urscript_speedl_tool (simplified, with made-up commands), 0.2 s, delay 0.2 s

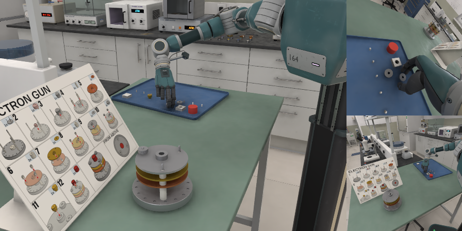R -21 501 1244, 0 100 0, 19 0 -98, 32, tips 15 23 124, 24 70 126, 6 70 125, -10 40 66, -21 39 60. Base. Camera 523, 0 41 91, 100 1 0

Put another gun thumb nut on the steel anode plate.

speedl(in_tool([0.000, 0.000, 0.000, 0.00, 0.00, 0.00]), a=5)
rq_move(197)
set_thumb([-0.004, 0.021, 0.000])
set_index([0.000, -0.030, 0.000])
set_middle([0.001, -0.024, 0.001])
set_ring([0.000, 0.000, 0.000])
set_little([0.000, 0.000, 0.000])
set_base([0.000, 0.000, 0.00])
